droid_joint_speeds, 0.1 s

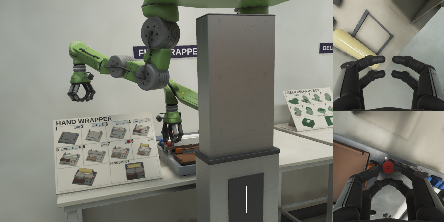R joints -56 -2 13 104 115 154 150, 279 102 111, 0 1 -100, 93 36 0, 20, tips 18 -18 147, 18 18 147, -18 5 142, -18 -6 142. L joints 35 17 77 19 119 149 28, 497 493 311, 0 0 -100, -57 82 0, 14, tips 18 15 131, 18 -15 131, -18 -15 130, -18 15 131. Torso joints 843. Base. Camera -934 522 462, 94 -31 -15, -32 -95 -4

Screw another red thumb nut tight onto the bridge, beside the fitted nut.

[-0.01, 0.00, 0.00, 0.01, -0.01, 0.00, 0.06, 0.96, 0.000, 0.000, 0.000, 0.000, 0.000, 0.000, 0.000, 0.000, 0.000, 0.000, 0.000, 0.000, 0.00, 0.00, -0.01, 0.00, 0.00, 0.00, 0.00, 0.89, 0.000, 0.000, 0.000, 0.000, 0.000, 0.000, 0.000, 0.000, 0.000, 0.000, 0.000, 0.000, 0.000, 0.000, 0.000, 0.00]
